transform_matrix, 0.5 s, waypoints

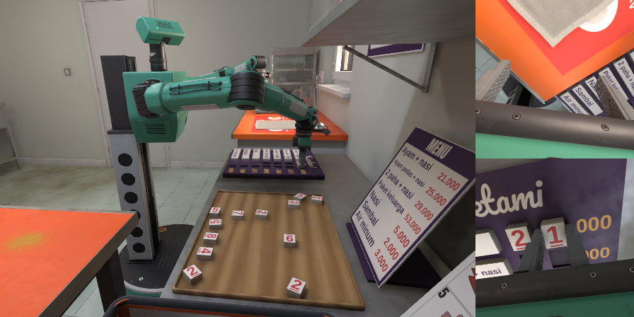R 669 -194 43, 0 0 -100, -12 -99 0, 27. L 520 242 254, 0 -1 -100, 56 -83 0, 110. Base. Camera 376 -1247 424, 2 95 -32, 100 -2 -2
right matrix: 0.993 -0.121 -0.003 0.669 -0.121 -0.993 0.005 -0.194 -0.004 -0.005 -1.000 0.043; gripper: 0.027
left matrix: 0.828 0.560 -0.005 0.520 0.560 -0.829 -0.006 0.242 -0.007 0.002 -1.000 0.254; gripper: 0.110
base: 0.000 0.000 0.000

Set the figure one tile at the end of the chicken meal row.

right matrix: 0.992 -0.125 -0.002 0.668 -0.125 -0.992 0.004 -0.194 -0.002 -0.003 -1.000 0.037; gripper: 0.000
left matrix: 0.828 0.560 -0.005 0.520 0.560 -0.828 -0.005 0.242 -0.007 0.002 -1.000 0.254
